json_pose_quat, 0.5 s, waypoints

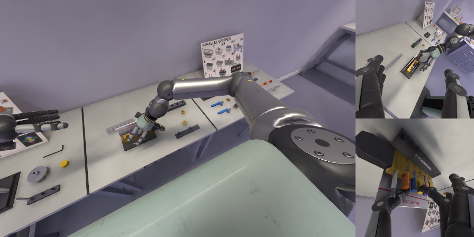R 500 15 99, 31 46 -83, -81 59 3, 20, tips 0 -19 144, 23 79 145, 0 18 147, -23 78 145. L 509 248 308, 25 -81 -52, -78 -49 39, 126, tips 0 76 145, 23 -74 147, 0 -74 147, -23 -74 147. Base. Camera 119 -30 653, 52 -25 -82, -43 -90 0
{"right": {"position": [0.500, 0.015, 0.099], "rotation": [0.253, -0.428, 0.855, 0.144], "gripper": 0.020, "thumb": [0.000, -0.019, 0.144], "index": [0.023, 0.079, 0.145], "middle": [0.000, 0.018, 0.147], "ring": [-0.023, 0.078, 0.145]}, "left": {"position": [0.509, 0.248, 0.308], "rotation": [0.374, 0.803, -0.340, 0.314], "gripper": 0.126, "thumb": [0.000, 0.076, 0.145], "index": [0.023, -0.074, 0.147], "middle": [0.000, -0.074, 0.147], "ring": [-0.023, -0.074, 0.147]}, "base": [0.000, 0.000, 0.000]}

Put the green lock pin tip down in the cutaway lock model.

{"right": {"position": [0.525, -0.018, 0.165], "rotation": [0.256, -0.429, 0.854, 0.145], "gripper": 0.022, "thumb": [0.000, -0.021, 0.145], "index": [0.023, 0.094, 0.136], "middle": [0.000, 0.019, 0.147], "ring": [-0.023, 0.096, 0.134]}, "left": {"position": [0.510, 0.249, 0.308]}}
